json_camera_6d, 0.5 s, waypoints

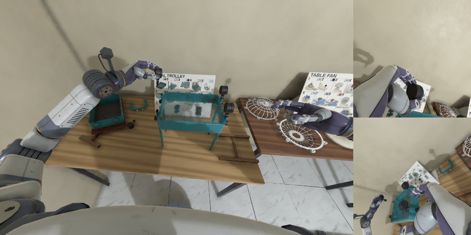R 359 -22 385, -100 -6 5, 8 -49 87, 79, tips 15 0 124, 24 93 125, 6 94 126, -10 40 66, -22 39 60. L -87 -193 505, 92 5 39, 19 82 -54, 33, tips 14 -22 124, 23 -70 125, 6 -71 125, -10 -43 56, -22 -41 51. Base. Head 5 49. Camera 678, 0 -65 -76
{"right": {"position": [0.359, -0.022, 0.385], "rotation": [0.030, -0.871, -0.491, 0.075, -0.488, 0.870], "gripper": 0.079, "thumb": [0.015, 0.000, 0.124], "index": [0.024, 0.093, 0.125], "middle": [0.006, 0.094, 0.126], "ring": [-0.010, 0.040, 0.066], "little": [-0.022, 0.039, 0.060]}, "left": {"position": [-0.087, -0.193, 0.505], "rotation": [0.346, -0.575, -0.742, 0.192, 0.817, -0.544], "gripper": 0.033, "thumb": [0.014, -0.022, 0.124], "index": [0.023, -0.070, 0.125], "middle": [0.006, -0.071, 0.125], "ring": [-0.010, -0.043, 0.056], "little": [-0.022, -0.041, 0.051]}, "base": [0.000, 0.000, 0.000], "head": [0.082, 0.859]}

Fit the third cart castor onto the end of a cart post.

{"right": {"position": [0.359, -0.022, 0.385], "rotation": [0.030, -0.871, -0.491, 0.075, -0.488, 0.870], "gripper": 0.079, "thumb": [0.015, -0.001, 0.124], "index": [0.024, 0.094, 0.125], "middle": [0.006, 0.094, 0.126], "ring": [-0.010, 0.040, 0.066], "little": [-0.021, 0.039, 0.060]}, "left": {"position": [-0.080, -0.187, 0.514], "rotation": [0.168, -0.617, -0.768, -0.049, 0.773, -0.632], "gripper": 0.018, "thumb": [0.017, -0.058, 0.111], "index": [0.021, -0.051, 0.119], "middle": [0.006, -0.053, 0.118], "ring": [-0.010, -0.042, 0.056], "little": [-0.022, -0.041, 0.051]}, "base": [0.000, 0.000, 0.000], "head": [0.083, 0.859]}
